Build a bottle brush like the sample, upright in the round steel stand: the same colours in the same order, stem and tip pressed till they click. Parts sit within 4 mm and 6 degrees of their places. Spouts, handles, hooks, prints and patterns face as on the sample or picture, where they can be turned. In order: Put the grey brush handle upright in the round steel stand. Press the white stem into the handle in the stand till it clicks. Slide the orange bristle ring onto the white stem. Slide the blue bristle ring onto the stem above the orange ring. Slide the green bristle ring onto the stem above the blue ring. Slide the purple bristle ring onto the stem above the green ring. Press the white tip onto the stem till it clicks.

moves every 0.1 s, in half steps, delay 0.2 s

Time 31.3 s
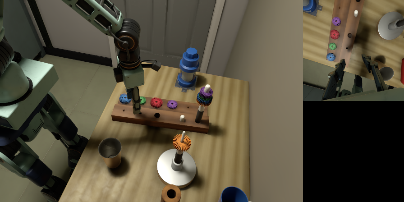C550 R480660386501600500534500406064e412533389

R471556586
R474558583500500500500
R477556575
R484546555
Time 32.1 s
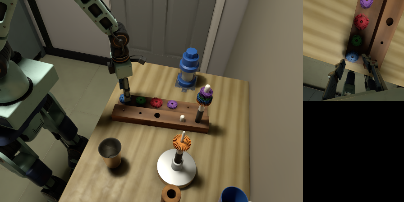C550 R469683418501600500534499406064e422539403

hold
hold
hold
hold
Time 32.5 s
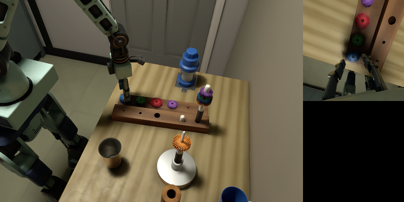C550 R468683418501600500534500406064e422540403

R503516503
R505532504499502502500
R503538503
R500534500500500500500
R498520499
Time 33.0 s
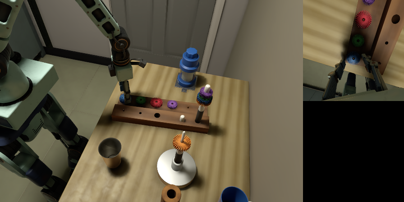C550 R469689419500600500533500406064e426543405

hold
hold
R500498500500500500483
hold
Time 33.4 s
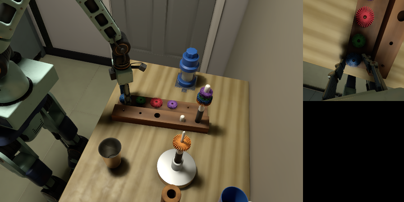C550 R469691419500600500534500406064e428544406

hold
hold
hold
hold
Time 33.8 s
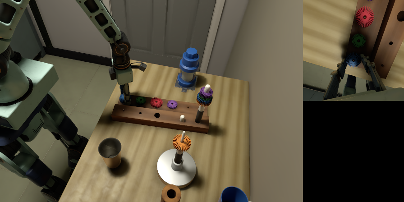C550 R469691419500600500534500406053e428544406

R500484500500500500493
R503468497500500500504
R510456485
R522450469
R534444451
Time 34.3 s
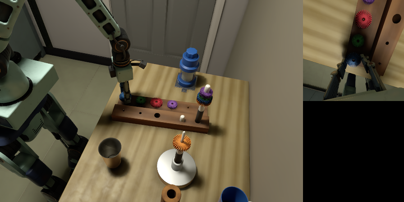C550 R470685417500600500534500406052e424541403

R545438436
R550434429
R551434425500500500500
R551438425
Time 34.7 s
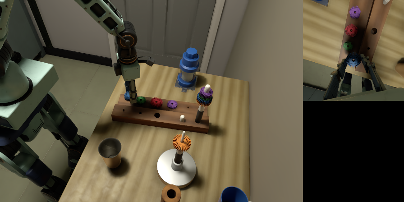C550 R479671404500600500533500406052e420537395

R552440426
R552440426
R551440425
R551440425
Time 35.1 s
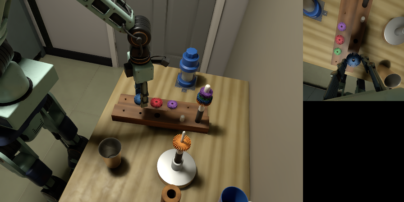C550 R491658388500600500534500406052e419537388

R552440426
R554440425
R552442424
R551442425
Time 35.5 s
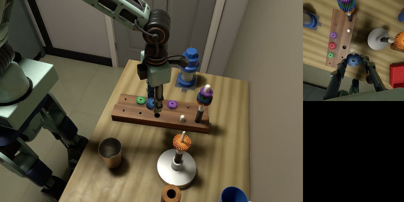C550 R501646373500600500533500406052e421538384

R552442426
R551444428
R549446431
R537460447
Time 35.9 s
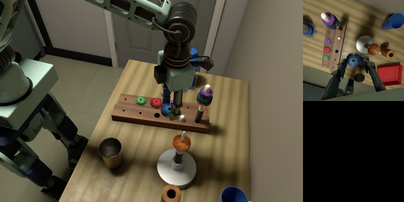C550 R512632356499600500533500406052e427544377

R524476466
R512488486
hold
hold
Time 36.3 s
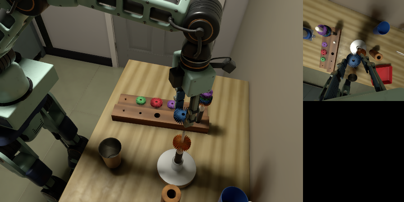C550 R519624346500600500533500406052e435551372

R500500500
hold
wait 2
R502502486
R500504469
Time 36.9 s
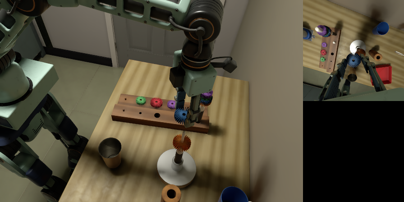C550 R519624346500600500533500406052e435552372

R501508456
R502512457
R502520473
R501524490
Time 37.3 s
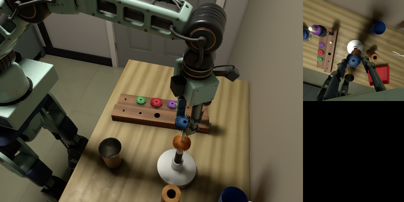C550 R519626338500600500533500406052e437555368

R499528502
R499534502
R500548500
R501558498
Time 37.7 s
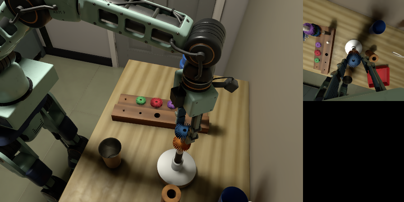C550 R519632337500600500533500406052e437555367

R500548500
R500528500
R500510500
hold
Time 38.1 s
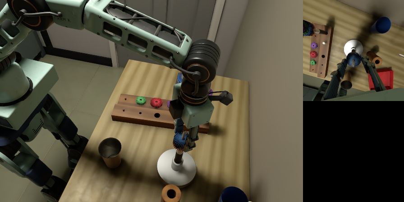C550 R519642337500600500533500406052e438557367

hold
R500502500500500500511
hold
hold
hold
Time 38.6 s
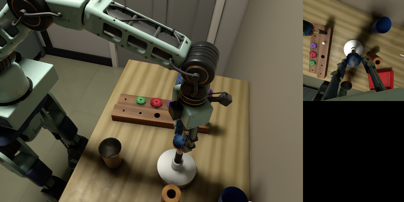C550 R519643337500600500533500406053e438557367

R499492502
R496478502
R477470509e479472516
R448468521
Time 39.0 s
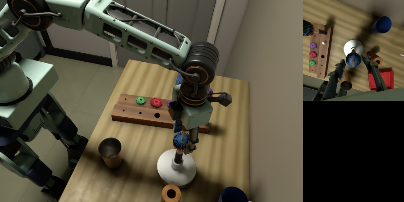C550 R519642337500600500533500406064e437556367

R430480542
R430502561
R438522576502500501490
R448532582
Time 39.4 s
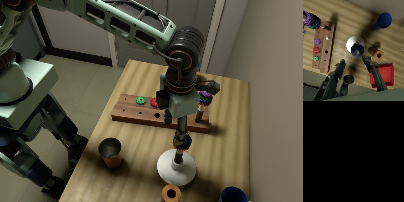C550 R507637343501600500533500406064e425543374

R454540584
R461546585
R468548586
R471550586
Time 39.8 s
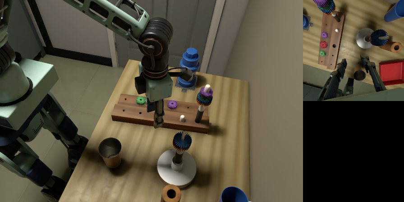C550 R496644362500600500533500406054e418537381

R477552585500498500500
R480554585
R482556585
R485556585
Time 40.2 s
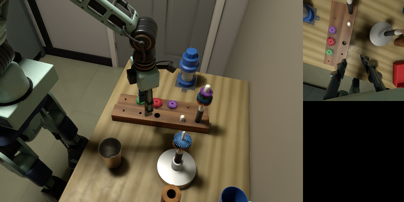C550 R491654378501600500534500406054e417536386

R487558583
R489562583
R492560580
R493562576
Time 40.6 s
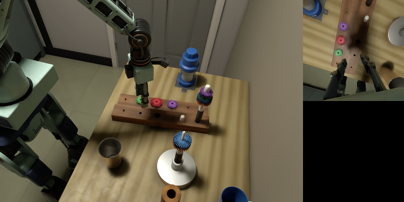C550 R487667397500600500534500406054e422539392

R495554561
R497540537
R500524518
hold
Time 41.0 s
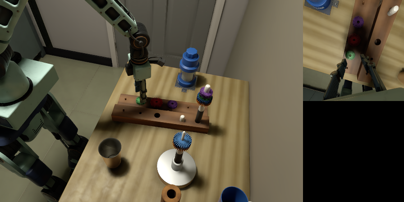C550 R486680413500600500534500406054e429544400

hold
hold
hold
hold
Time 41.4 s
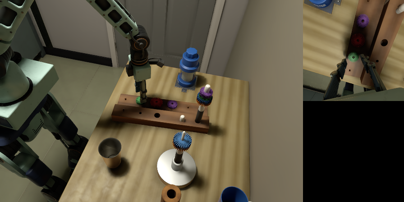C550 R486683415500600500534500406054e431546402

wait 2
R500516500
R500532500
R500538500
R502534501
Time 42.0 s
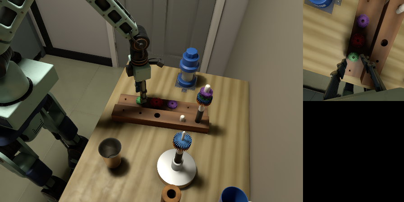C550 R486686415500600500534500406054e433548402

R500520500
R500506500
hold
R500500500500502500483
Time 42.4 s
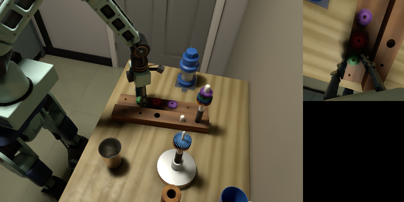C550 R486691416500600500534500406054e435550403

R500500500
hold
hold
hold
